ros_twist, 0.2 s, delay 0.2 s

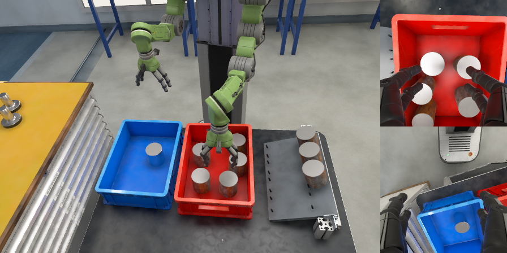R 344 -181 1007, 0 0 -100, 0 100 0, 126, tips 18 -74 147, 18 74 147, -18 74 147, -18 -74 147. L 603 231 927, 19 6 -98, 28 -96 0, 80, tips 18 48 146, 18 -48 146, -18 -48 146, -18 48 146. Base. Camera 1189 454 1798, -60 -34 -73, -40 91 -10

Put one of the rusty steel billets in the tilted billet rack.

right_twist: {linear: {x: 0.000, y: 0.000, z: 0.000}, angular: {x: 0.00, y: 0.00, z: 0.00}}
right_gripper: {position: 0.126}
right_thumb: {thumb_x: 0.000, thumb_y: 0.000, thumb_z: 0.000}
right_index: {index_x: 0.000, index_y: 0.000, index_z: 0.000}
right_middle: {middle_x: 0.000, middle_y: 0.000, middle_z: 0.000}
right_ring: {ring_x: 0.000, ring_y: 0.000, ring_z: 0.000}
left_twist: {linear: {x: 0.005, y: 0.042, z: -0.037}, angular: {x: 0.00, y: 0.00, z: 0.00}}
left_gripper: {position: 0.079}
left_thumb: {thumb_x: 0.000, thumb_y: 0.000, thumb_z: 0.000}
left_index: {index_x: 0.000, index_y: 0.000, index_z: 0.000}
left_middle: {middle_x: 0.000, middle_y: 0.000, middle_z: 0.000}
left_ring: {ring_x: 0.000, ring_y: 0.000, ring_z: 0.000}
cmd_vel: {linear: {x: 0.000, y: 0.000}, angular: {z: 0.00}}
